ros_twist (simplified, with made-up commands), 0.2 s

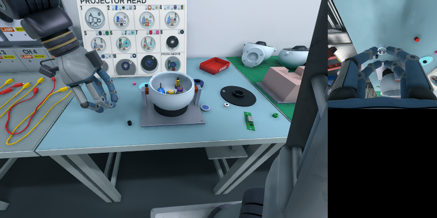R 610 327 830, 0 -25 -97, 100 -2 0, 17, tips 19 -16 147, 18 16 146, -18 11 145, -18 -9 145. Base. Head -4 43. Camera 317 184 1071, 73 -5 -68, -7 -100 0

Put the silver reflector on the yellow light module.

twist: {linear: {x: 0.045, y: -0.128, z: 0.166}, angular: {x: 0.01, y: 0.00, z: 0.69}}
gripper: {position: 0.002}
thumb: {thumb_x: 0.000, thumb_y: 0.000, thumb_z: 0.000}
index: {index_x: 0.000, index_y: 0.000, index_z: 0.000}
middle: {middle_x: 0.000, middle_y: 0.000, middle_z: 0.000}
ring: {ring_x: 0.000, ring_y: 0.000, ring_z: 0.000}
cmd_vel: {linear: {x: 0.000, y: 0.000}, angular: {z: 0.00}}
head: {pan: 0.00, tilt: 0.00}
